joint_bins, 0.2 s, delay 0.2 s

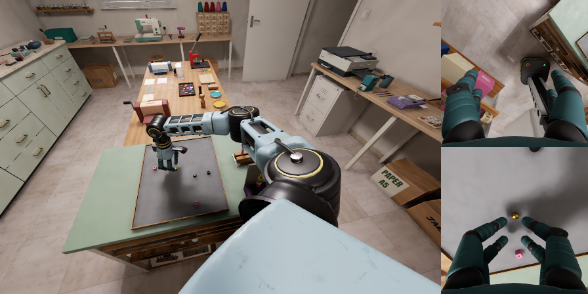R joints 65 47 -78 76 -104 78 90, 543 -293 40, 3 2 -100, -48 88 1, 22, tips 18 -19 131, 19 19 131, -19 19 131, -19 -19 131. L joints 123 71 -96 109 -71 110 -49, 403 319 359, 0 0 -100, 0 -100 0, 112, tips 19 66 131, 19 -66 131, -19 -66 131, -19 66 131. Torso joints 736. Base. Head -54 46. Camera 101 -65 618, 40 -57 -72, -81 -58 0

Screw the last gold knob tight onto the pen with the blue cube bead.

127 127 128 126 127 126 128 50 128 128 128 128 128 128 128 128 128 128 128 128 128 128 128 128 128 128 128 255 128 128 128 128 128 128 128 128 128 128 128 128 128 128 128 128 128 128
